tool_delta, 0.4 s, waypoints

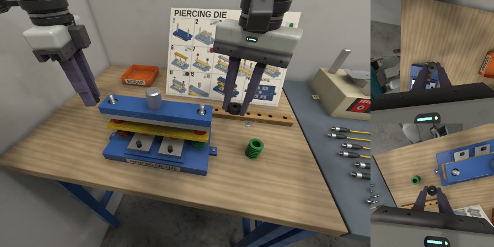R 118 233 293, 0 100 0, -85 0 53, 31. L -241 238 338, 1 100 -1, -13 1 99, 29. Base. Head -3 45. Camera 365, 0 70 71, 100 0 0

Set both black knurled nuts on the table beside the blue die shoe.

R491493565500500589489 L508506581500501529491 B500500500 E502500
